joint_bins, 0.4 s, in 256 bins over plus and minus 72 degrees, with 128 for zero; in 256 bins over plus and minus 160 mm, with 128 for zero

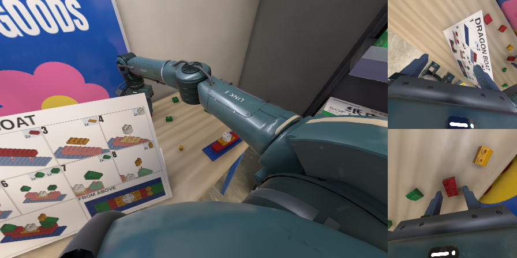R joints 92 1 -102 24 -79 87 -117, 644 -118 48, 0 -1 -100, 65 76 -1, 50. L joints 152 50 -113 97 131 -112 87, 355 268 356, 0 1 -100, 65 -76 -1, 110. Torso joints 284. Base. Head -33 45. Camera 98 -44 415, 60 -39 -70, -54 -84 0

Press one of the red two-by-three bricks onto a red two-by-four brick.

122 127 127 125 127 123 123 106 128 128 128 128 128 128 128 255 128 128 128 128 128 128
